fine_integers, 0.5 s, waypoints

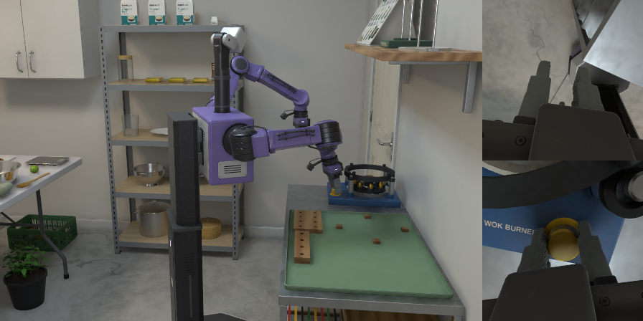R 550 -7 52, 26 -2 -96, -4 -100 1, 33. L 513 324 194, 0 0 -100, -13 -99 0, 27. Base. Camera -393 -1825 705, 26 93 -25, 96 -27 0
55048,-705,5151,31029,-635,4140,3269,51348,32360,19361,31349,-2034,18,2691,0,0,0

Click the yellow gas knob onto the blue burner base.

55114,-746,3502,31027,-649,4147,2290,51305,32330,19400,31349,-2034,23,2691,1,0,2
